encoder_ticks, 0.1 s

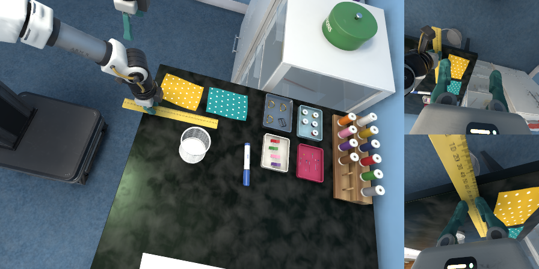R joints -27 69 -5 61 1 40 24, 577 37 21, 18 0 -98, -2 100 0, 13. L joints -1 28 0 97 0 55 1, 497 173 200, 0 0 -100, 0 100 0, 72. Torso joints 625. Camera 705 -281 678, 6 38 -92, 97 20 15
1742,2837,1991,2740,2054,2509,2321,13,2035,2370,2043,3148,2051,2673,2055,72,625

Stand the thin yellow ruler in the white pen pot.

1755,2883,1993,2644,2054,2560,2312,46,2035,2371,2043,3148,2051,2673,2055,72,625
